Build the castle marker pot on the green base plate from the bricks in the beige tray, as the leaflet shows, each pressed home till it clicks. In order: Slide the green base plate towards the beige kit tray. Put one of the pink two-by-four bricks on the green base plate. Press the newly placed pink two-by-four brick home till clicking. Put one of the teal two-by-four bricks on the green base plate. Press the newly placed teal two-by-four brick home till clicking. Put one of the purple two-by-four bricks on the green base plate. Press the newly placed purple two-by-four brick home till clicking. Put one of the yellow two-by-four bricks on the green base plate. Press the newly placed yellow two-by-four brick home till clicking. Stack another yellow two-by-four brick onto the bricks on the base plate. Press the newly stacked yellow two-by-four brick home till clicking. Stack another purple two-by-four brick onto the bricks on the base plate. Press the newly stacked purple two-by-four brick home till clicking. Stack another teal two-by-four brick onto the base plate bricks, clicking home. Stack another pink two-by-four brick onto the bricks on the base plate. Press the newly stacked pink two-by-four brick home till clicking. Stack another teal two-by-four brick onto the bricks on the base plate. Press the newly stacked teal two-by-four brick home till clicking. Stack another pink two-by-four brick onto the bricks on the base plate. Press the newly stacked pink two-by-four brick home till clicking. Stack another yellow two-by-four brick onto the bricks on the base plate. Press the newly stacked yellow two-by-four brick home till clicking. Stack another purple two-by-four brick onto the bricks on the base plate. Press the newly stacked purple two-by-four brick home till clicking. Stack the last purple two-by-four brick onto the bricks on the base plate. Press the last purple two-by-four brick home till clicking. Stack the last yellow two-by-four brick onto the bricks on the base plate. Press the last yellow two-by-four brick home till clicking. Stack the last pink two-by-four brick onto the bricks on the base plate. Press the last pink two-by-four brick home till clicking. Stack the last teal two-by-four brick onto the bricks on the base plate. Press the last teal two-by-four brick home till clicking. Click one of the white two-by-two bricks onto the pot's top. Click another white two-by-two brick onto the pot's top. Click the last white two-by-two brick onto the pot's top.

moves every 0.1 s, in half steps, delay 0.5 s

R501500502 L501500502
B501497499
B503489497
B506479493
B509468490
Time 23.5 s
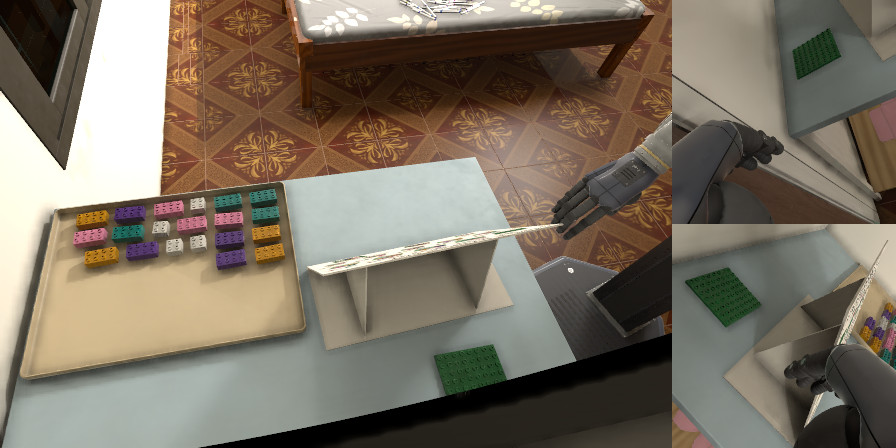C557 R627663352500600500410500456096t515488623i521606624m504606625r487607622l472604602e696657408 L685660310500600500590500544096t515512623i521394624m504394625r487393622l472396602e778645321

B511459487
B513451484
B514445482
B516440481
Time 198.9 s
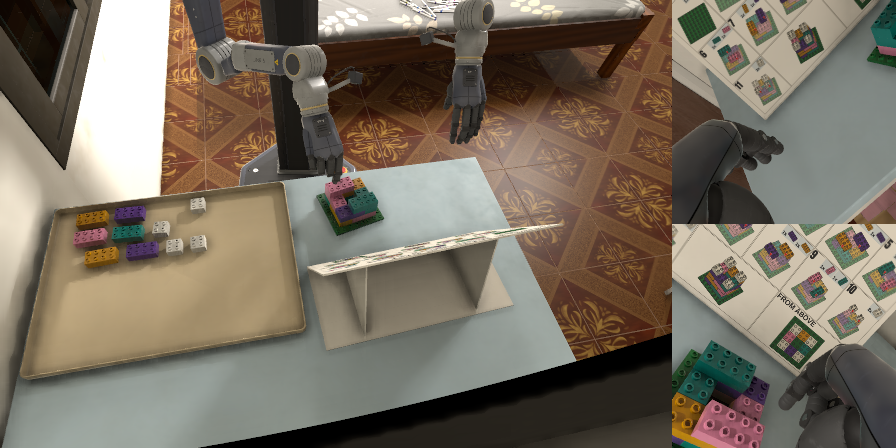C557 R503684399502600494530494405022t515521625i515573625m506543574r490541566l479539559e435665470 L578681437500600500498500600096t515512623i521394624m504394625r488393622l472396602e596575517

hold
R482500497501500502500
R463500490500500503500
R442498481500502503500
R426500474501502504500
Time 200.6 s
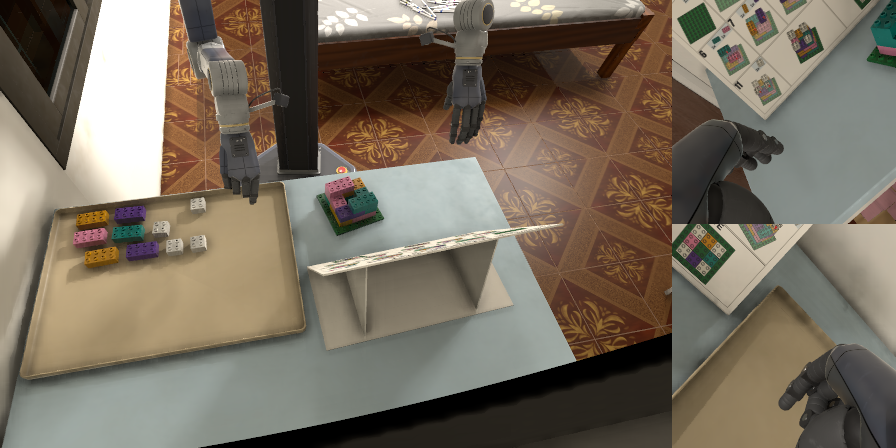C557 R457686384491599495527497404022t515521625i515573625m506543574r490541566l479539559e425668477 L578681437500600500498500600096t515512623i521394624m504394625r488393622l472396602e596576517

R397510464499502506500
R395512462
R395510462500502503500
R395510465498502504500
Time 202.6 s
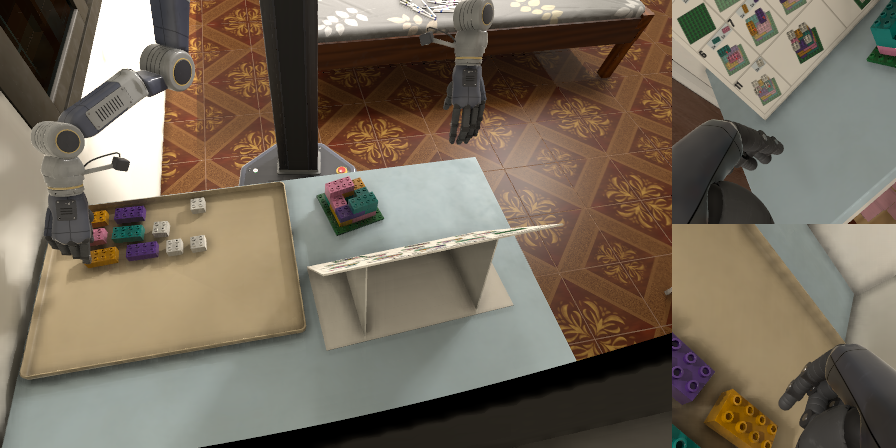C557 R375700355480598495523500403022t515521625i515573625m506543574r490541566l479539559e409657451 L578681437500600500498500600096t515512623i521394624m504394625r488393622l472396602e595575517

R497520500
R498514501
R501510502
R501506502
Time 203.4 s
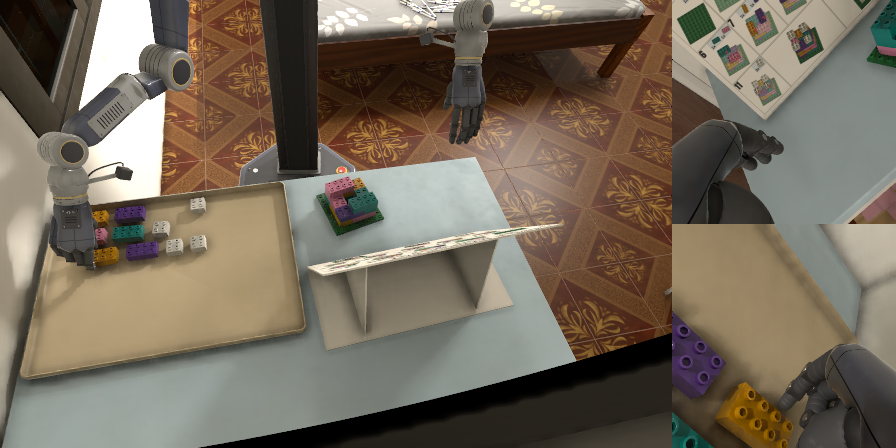C557 R374707354480598495523500403022t515521625i515573625m506543574r490541566l479539559e409657451 L578681437500600500498500600096t515512623i521394624m504394625r488393622l472396602e595576517

hold
Rt500505500i500495500
Rt500505500i500495500
Rt500501500i500499500
Rt501512497i502488497m500501499r500500499l500500499
Rt503525491i504476492m500500497r500500497l501500497
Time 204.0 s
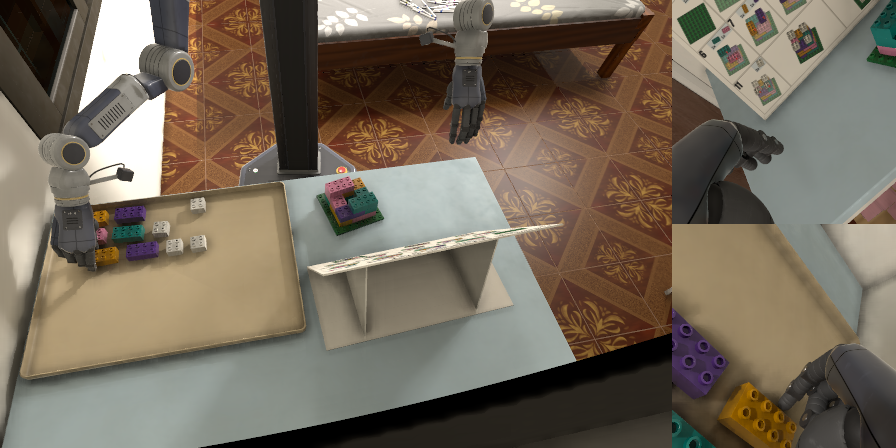C557 R374707354480598495523500403021t515522625i515573625m506543574r490541566l479539559e409657451 L578681437500600500498500600096t515512623i521394624m504394625r488393622l472396602e595576517

Rt504533486i505468487
R500496503t503532487m500500497r500500497
R500482503i504467486m500500497r500500497l501501497
R503468503m500500497
R519456507500490500500m500500497r500500497
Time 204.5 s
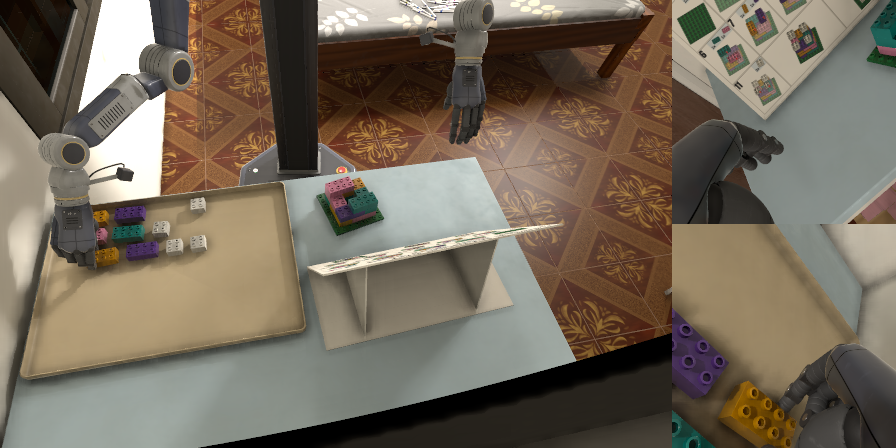C557 R374707354480598495523500403015t515526625i515569625m506543574r490541566l478539559e409657451 L578681437500600500498500600096t515512623i521394624m504394625r488393622l472396602e596576517

R541452515500478500500t505531487m500500497r500500497l500500498
R567462524502472499500
R587474532503470500500m500500497r500501497l500500498
R598482533500468500500
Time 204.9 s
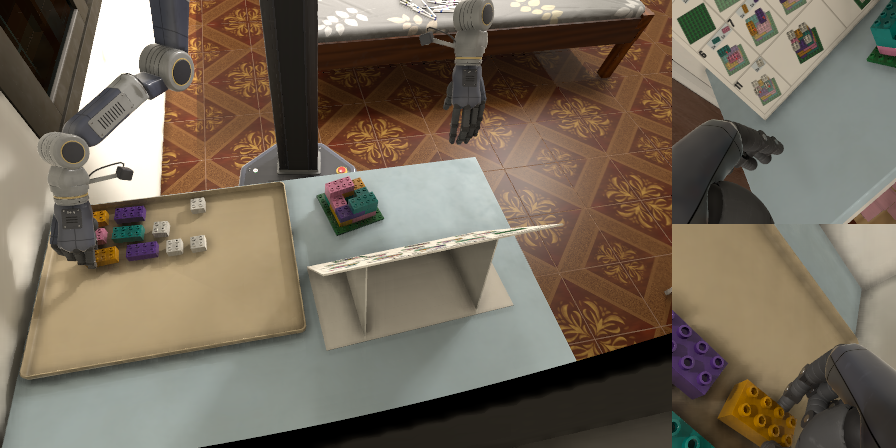C557 R374706354480598495523500403012t515529624i516569625m506543570r490540562l479539556e409657451 L578681437500600500498500600096t515512623i521394624m504394625r488393622l472396602e595576517

R601488533500468500500
R599492534502468499500t507531487i502467486m500501498r499501499l500501499
R598492533502468499500
R598492533500468500500
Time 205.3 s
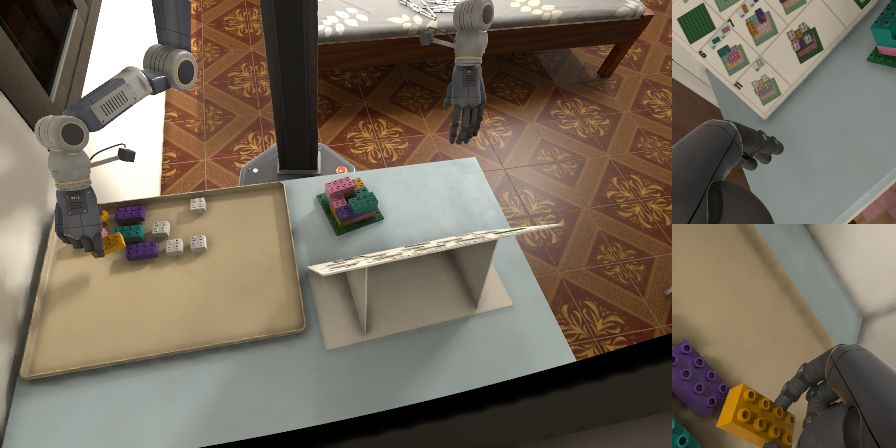C557 R383696357481598492536500407012t513529624i519569625m506543567r490540559l479540553e411659453 L578681437500600501498499600096t515512623i521394624m504394625r488393622l472396602e595575517

R598492533500468497500
R596492534500468497500t503531487m500501500r500501499l500501500
R596492534500468500500
R599492534500468500500
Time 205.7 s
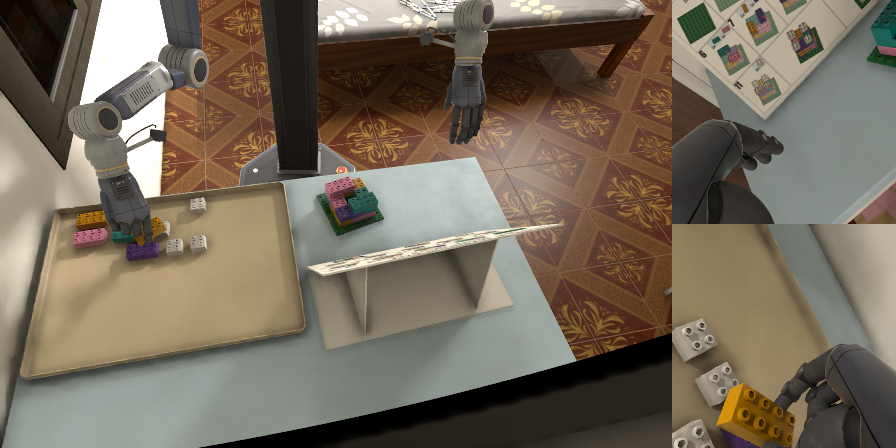C557 R405693363483598488557500418012t514529624i518569625m506544564r490541557l479540552e416663460 L578681437500600501498499600096t515512623i521394624m504394625r488393622l472396602e596575517

R598492533502468499500
R598492533502468499500
R598490533500468500500
R598490533499468498500t501531487e519496492
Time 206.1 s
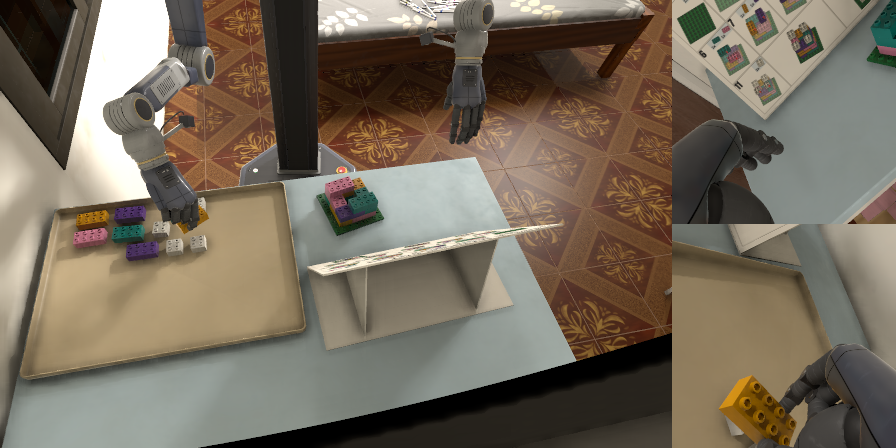C557 R427692370486598484575500434013t518529624i515568625m506545563r490542556l478541551e419665465 L578681437500600501498499600096t515512623i521394624m504394625r488393622l472396602e596576517

R596490534500468497500
R596492534502468499500
R595492533500468500500
R597490531499468498500t500531488
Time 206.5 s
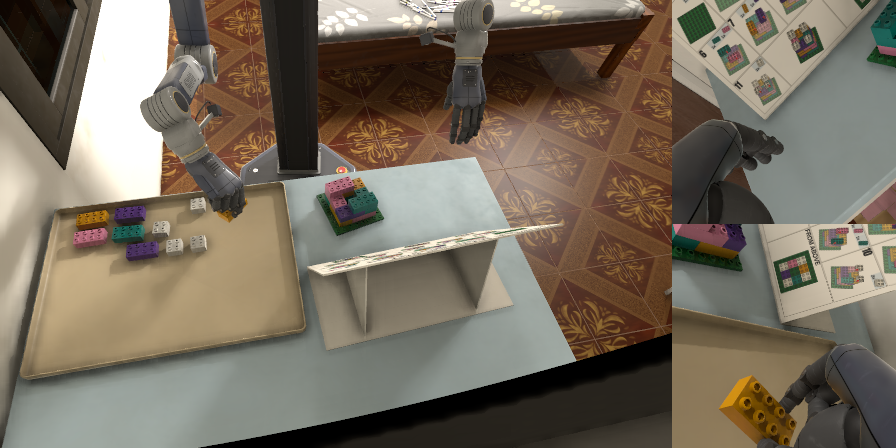C557 R450690377490598482589501455013t518529624i515568625m506545563r490543556l478542551e421665466 L578681437500600500498500600096t515512623i521394624m504394625r488393622l472396602e596576517

R598490533500468497500
R598490533502468499500
R598492533500468500500
R596492534499468498500
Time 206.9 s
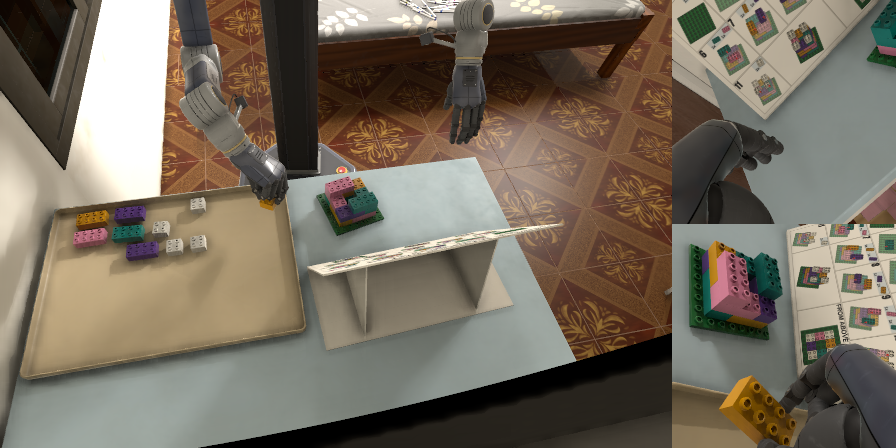C557 R472688383495598480597500478013t518529624i515568625m506545563r490543556l478542551e425664464 L578681437500600500498500600096t515512623i521394624m504394625r488393622l472396602e596576517

R592492532499470498500
R584494529499470498500
R570498525500470497500
R549504519502474499500
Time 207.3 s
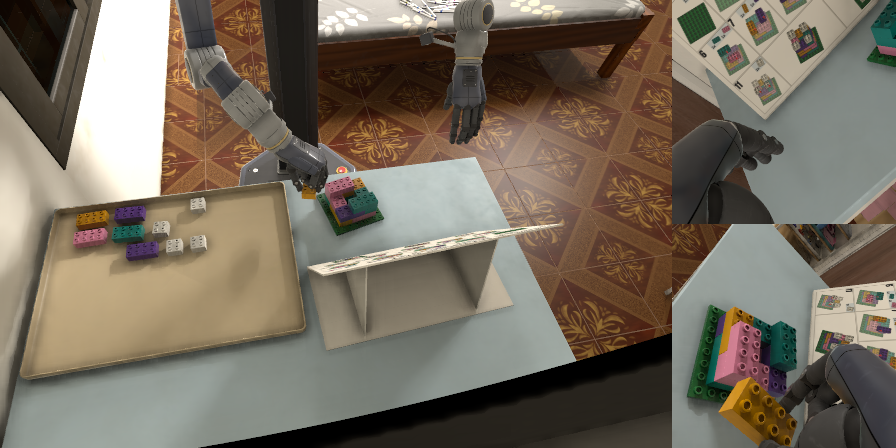C557 R494687390500598480600500502013t517528624i515568625m506545563r490543556l478542551e430661457 L578681437500600500498500600096t515512623i521394624m504394625r488393622l472396602e596576517

R530508511500482500500t501531487
R514510507499490498500
R503508503
R497506503
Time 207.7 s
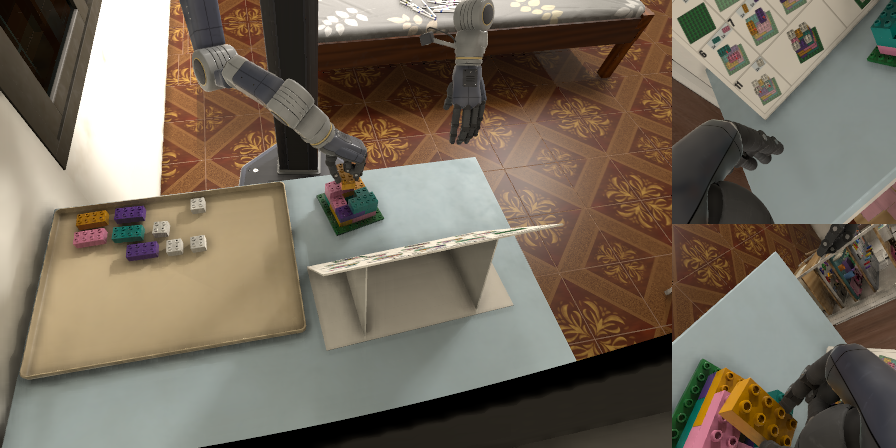C557 R515685396505598480597501526014t516528624i515568625m506545563r490543556l478542551e438656450 L578681437500600500498500600096t515512623i521394624m504394625r488393622l472396602e596576517

R497504503
R498502501
hold
hold
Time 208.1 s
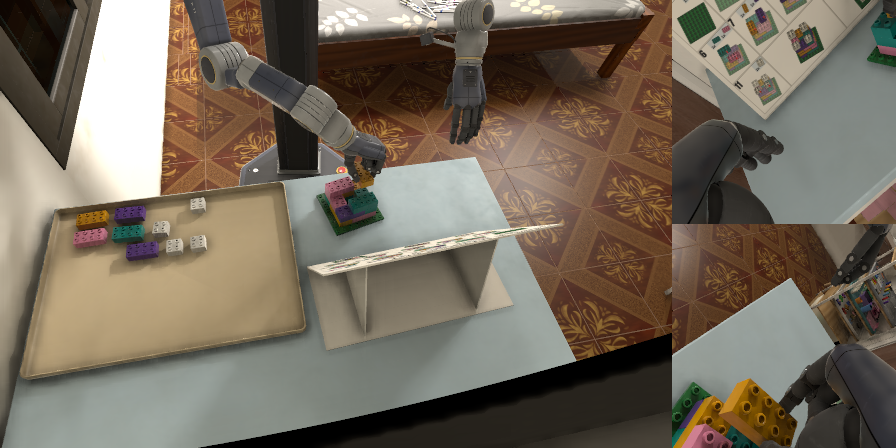C557 R524687398508598481592500539014t516528624i515568625m506545563r490543556l478542551e443652447 L578681437500600501498499600096t515512623i521394624m504394625r488393622l472396602e596576517

hold
R496508501503500500500
R496516501506500501500
R497518500
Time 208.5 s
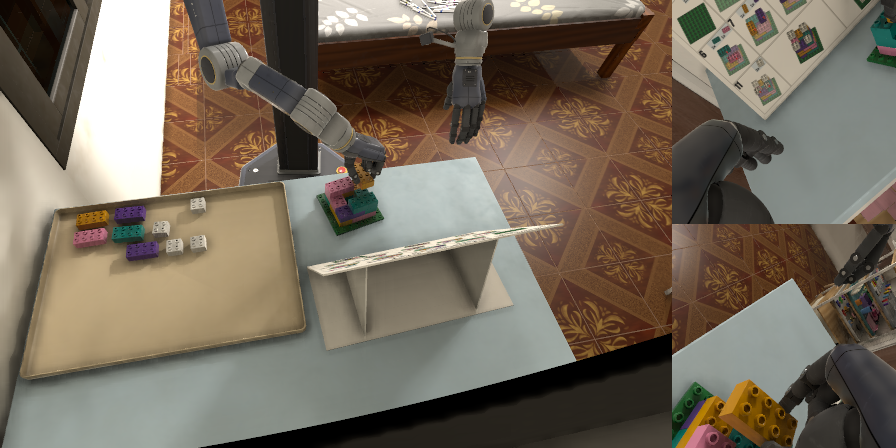C557 R524689398508598481592500540014t515528624i515568625m506545563r490543556l478542551e443652447 L578681437500600500498500600096t515512623i521394624m504394625r488393622l472396602e596576517

R498516501
R497516500
R496514498
R496510498
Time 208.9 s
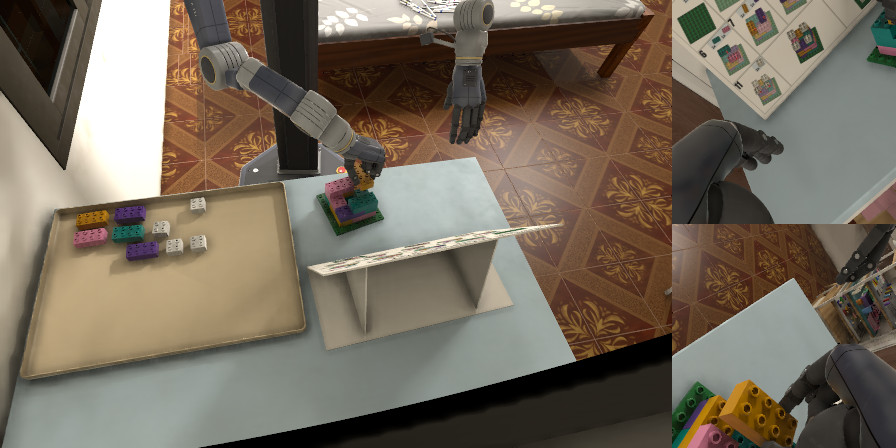C557 R523690398508598482592500540013t515528624i515568625m506545563r490543556l478542551e443652447 L578681437500600500498500600096t515512623i521394624m504394625r488393622l472396602e596576517

R497508500
R498508501
R500508503
R498510501
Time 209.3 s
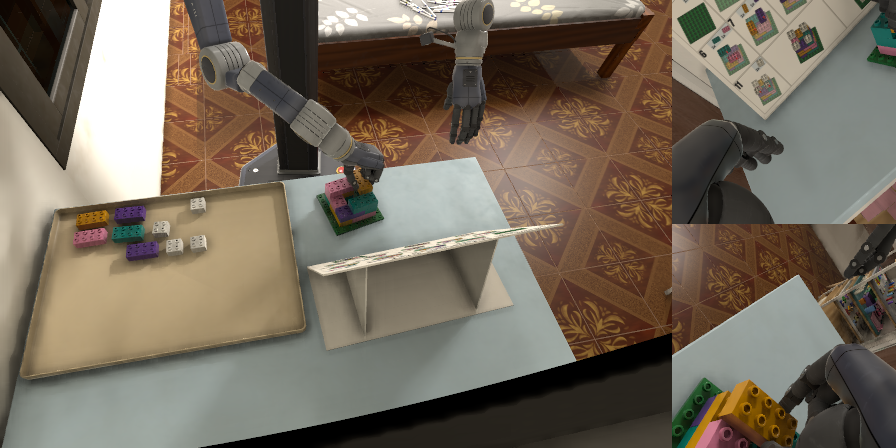C557 R523694398508598483592499540013t515528624i515568625m506545563r490543556l478542551e443652447 L578681437500600500498500600096t515512623i521394624m504394625r488393622l472396602e596576517

R497516503
R497524503
R497530503
Rt504532487i506469487
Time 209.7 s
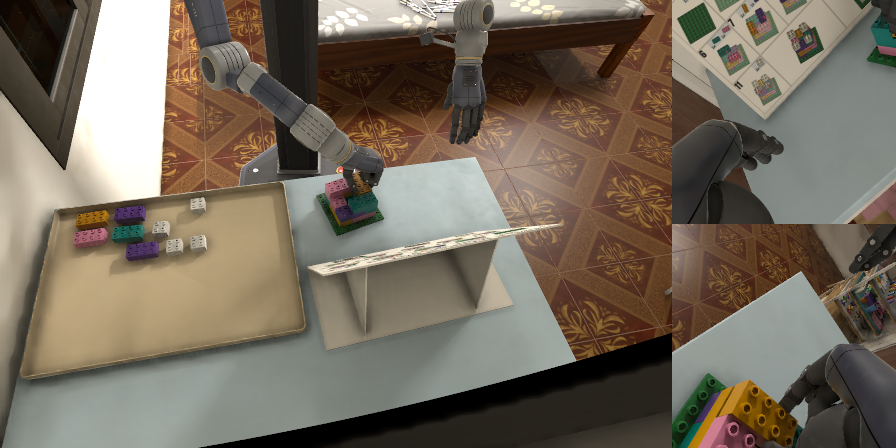C557 R523696398508598483592499540013t515528624i515568625m506545563r490543556l478542551e443652447 L578681437500600500498500600096t515512623i521394624m504394625r488393622l472396602e596576517

hold
R497520503
R495512504
R497508503
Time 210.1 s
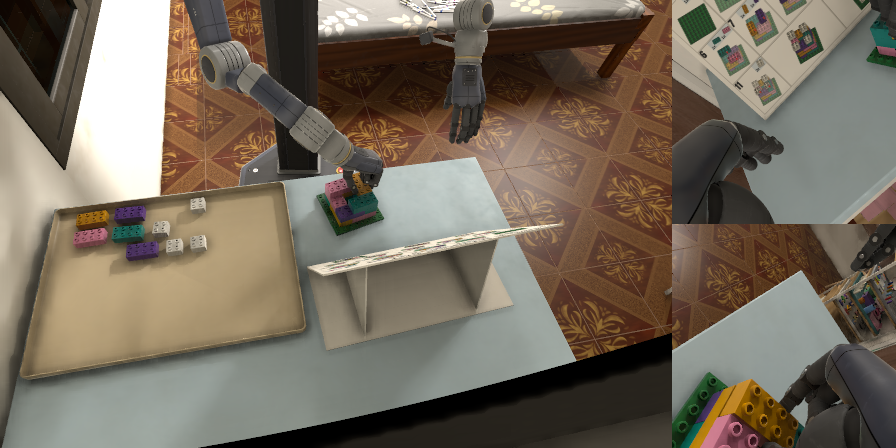C557 R523697397509598483592498539014t515528624i515568625m506545563r490543556l478542551e443652447 L578680437500600500498500600096t515512623i521394624m504394625r488393622l472396602e596576517

R497506503
R495504504
hold
hold
Rt502517495i503484495
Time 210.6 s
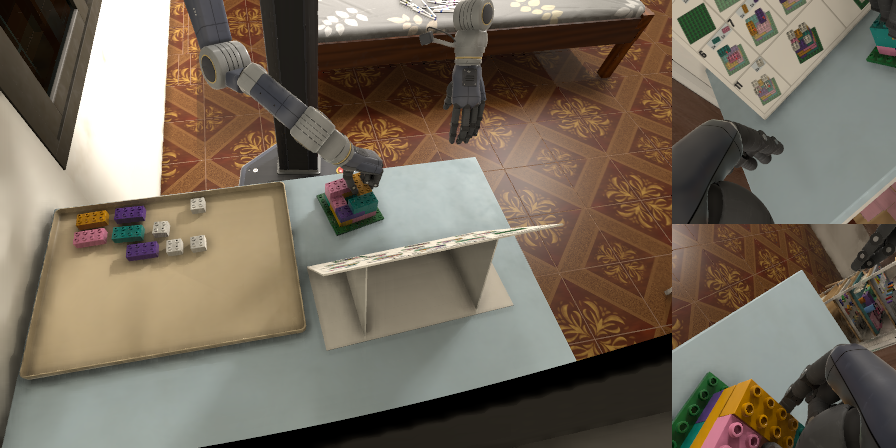C557 R523697397509598483592499539014t515528624i515568624m506545563r490543556l478542551e444652447 L578681437500600500498500600096t515512623i521394624m504394625r488393622l472396602e596576517

Rt500501500i500499500
Rt500498500i500501500
R497506503t500497500i500502500
Rt500497500i500503500
Rt500497500
Ri500502500
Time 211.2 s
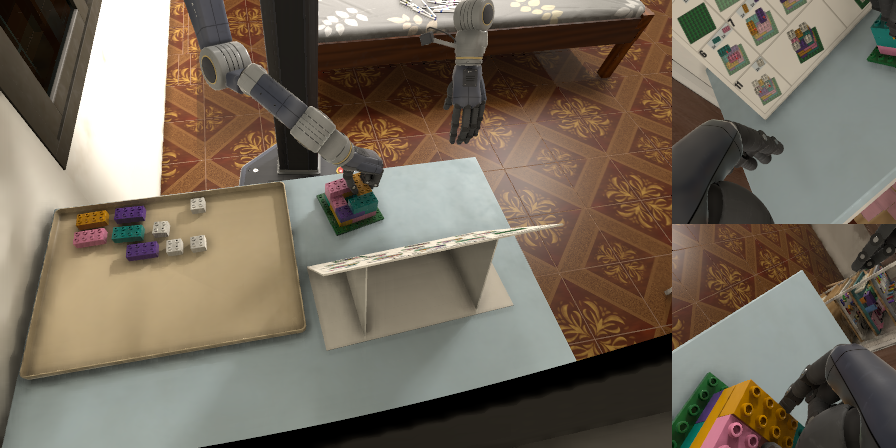C557 R523697397508598483592499539014t515528624i515568625m506545563r490543556l478542551e443652447 L578681437500600500498500600096t515512623i521394624m504394625r488393622l472396602e596576517

Rt500497500i501500500m500499504r500498503l500500502
R498482501m500498507r500498506l500499503
R498458501m500498507r500499505l501497504
R501452502504508499500m500499507r500500503l501498505
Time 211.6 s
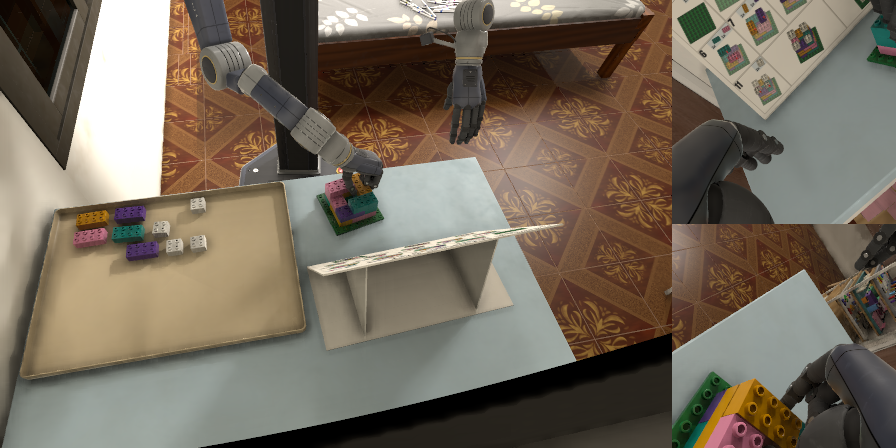C557 R523698398508598483592499540019t515524624i514572625m506545563r490543556l478542551e443652447 L578681437500600500498500600096t515512623i521394624m504394625r488393622l472396602e596576517

R504472502513520497500r500500502l500500503
R508488504520528496500i500501500r500500502l500500503
R510494502522532495500m500501502r500500502
R508496501522532495500r500500502l501499502
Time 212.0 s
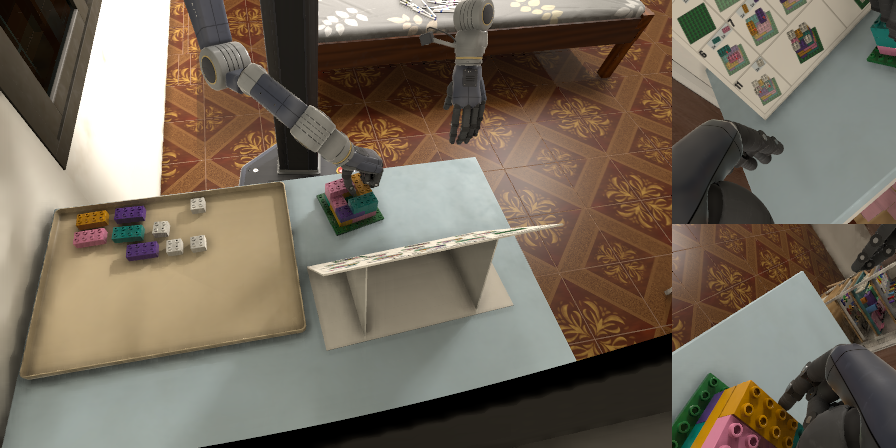C557 R523695398508598483592499540022t514521624i515572625m506544568r490541560l478541553e443652447 L578681437500600500498500600096t515512623i521394624m504394625r488393622l472396602e596576517

R507498502522532495500r500500502
R507500502522532495500r500500502
R505502503522532495500
R505504503522532495500r500499501
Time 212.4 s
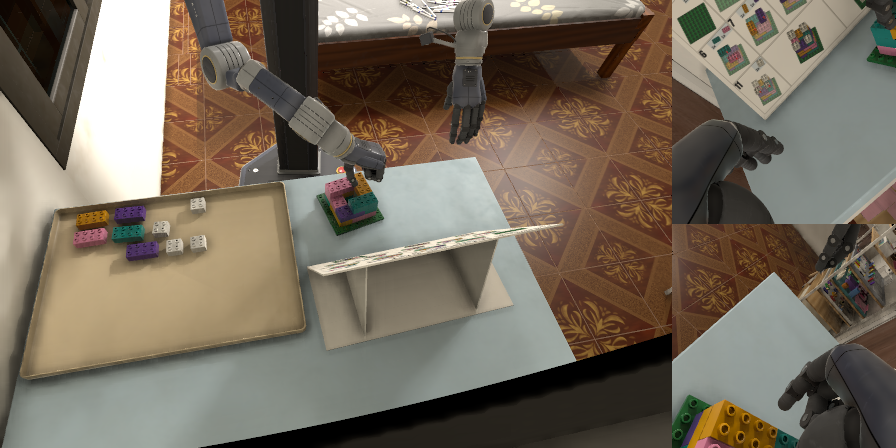C557 R525690398508599493597494524022t514521624i515573625m506543573r490541563l478540558e444652447 L578681437500600500498500600096t515512623i521394624m504394625r488393622l472396602e596576517

R505506503520532496500
R504508502515524496500
R500512500506512498500
R497518503
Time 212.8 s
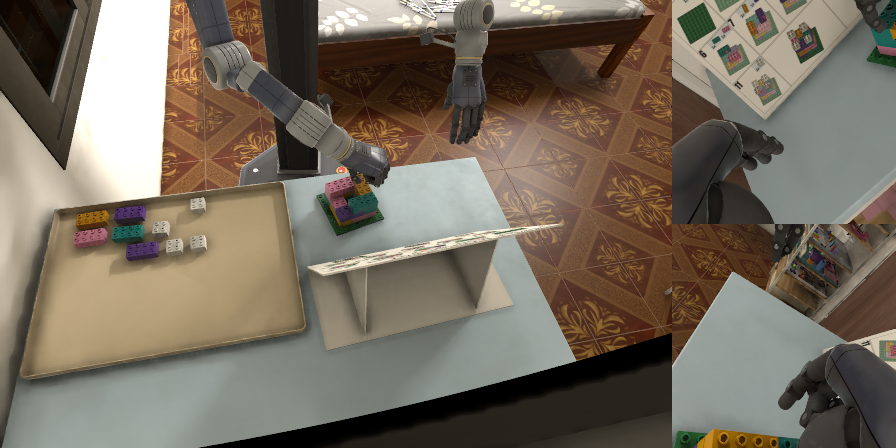C557 R527690398512599507599488498023t514521624i515573625m506544574r490541565l479539559e444653449 L578681437500600500498500600096t515512623i521394624m504394625r488393622l472396602e596576517

R497522503500500500500
R497530503
R498540504t500500501
R498544507
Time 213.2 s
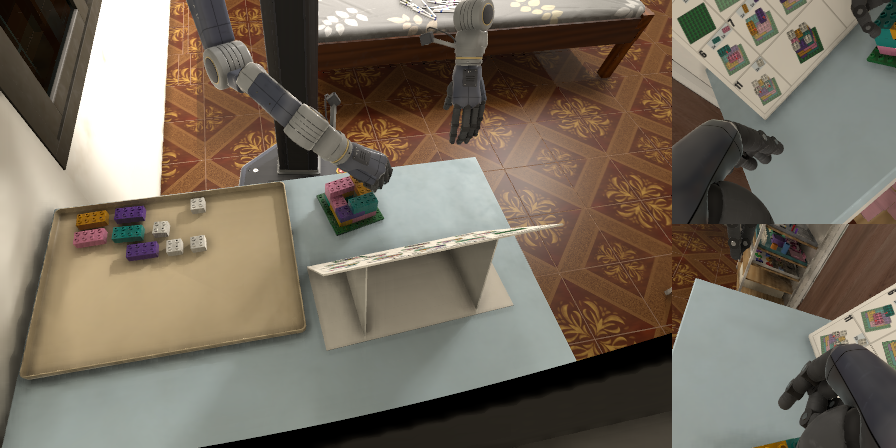C557 R528692399518597517596486477023t514521624i515573625m506544574r490540566l479539559e444655452 L578681437500600500498500600096t515512623i521394624m504394625r488393622l472396602e596576517

Rt497500502
R499536508t496500502
R499524508t495499502
R501514510t494499501
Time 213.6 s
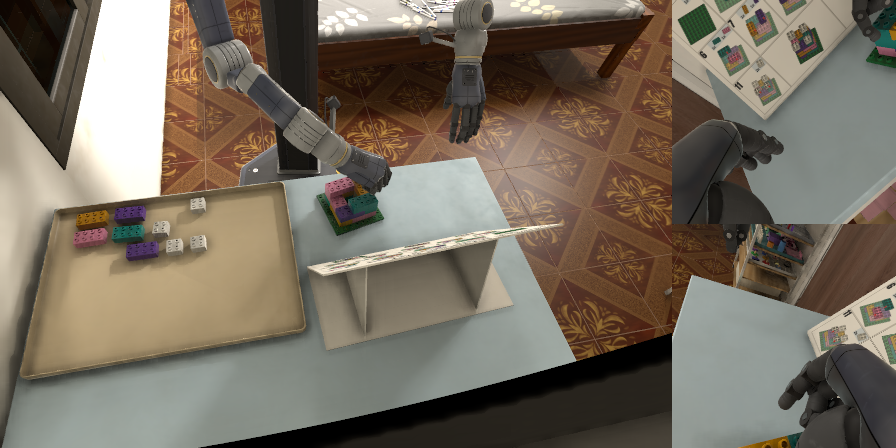C557 R528693398518597517596486476023t517521623i515573625m506544574r490540566l479539559e444655452 L578680437500600500498500600096t515512623i521394624m504394625r488393622l472396602e596576517

R499504508
R498492507t495499500
R497478505t496499500
R484466500497508500500t499500500
